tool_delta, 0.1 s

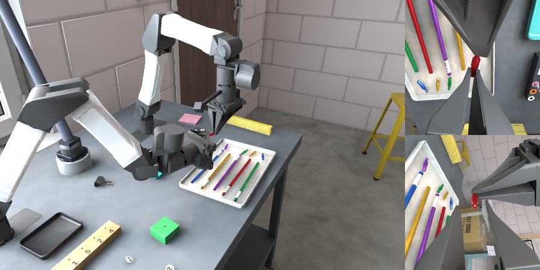R 6 464 811, 70 11 70, 12 -99 4, 30. L 39 458 843, 1 100 2, -71 -1 71, 6. Camera 581, 0 49 87, 100 0 0

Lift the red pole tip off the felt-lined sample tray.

R495502507499499499500 L500500500500500500494
